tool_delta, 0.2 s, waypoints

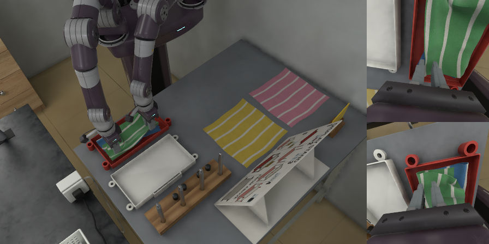R -355 1073 693, 0 100 0, -64 1 77, 20. L -222 1078 804, -1 100 -1, -65 0 76, 20. Base. Camera 1122, -6 80 60, 100 8 0

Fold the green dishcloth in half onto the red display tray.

R500499500 L500500499
